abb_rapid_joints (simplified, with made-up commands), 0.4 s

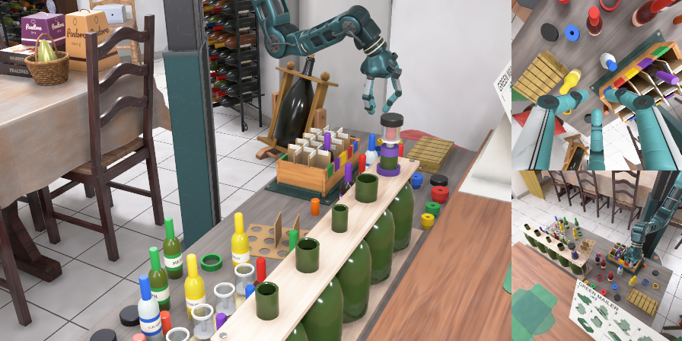R joints 42 18 99 19 -82 152, 437 -271 205, -1 0 -100, -98 19 1, 30, tips 0 -23 153, 20 12 152, -20 12 152. Torso joints 751. Base. Camera 181 -1754 751, -5 89 -44, 100 4 -4
MoveAbsJ [41.6,17.8,98.8,18.9,-81.7,152.4], v10, fine, tool0;
g_MoveTo 29.9;
Set_thumb [0.0,-23.3,152.6];
Set_index [20.3,11.7,152.4];
Set_middle [-20.0,11.5,152.1];
Set_torso [750.5];
Set_base [0.0,0.0,0.0];

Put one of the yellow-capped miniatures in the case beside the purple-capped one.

MoveAbsJ [33.2,22.0,88.1,16.4,-73.4,155.3], v200, fine, tool0;
Set_thumb [0.0,-23.8,152.4];
Set_index [19.5,11.4,153.1];
Set_middle [-20.3,11.6,152.3];
